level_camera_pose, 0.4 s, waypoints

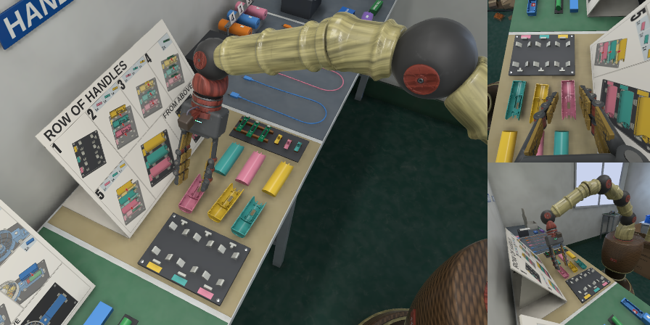R -97 796 579, -18 90 -40, -91 0 41, 46. Camera 864, 2 79 62, 100 -2 0
R476699395482590460409500541046

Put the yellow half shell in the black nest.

R476708395481590460409499541046
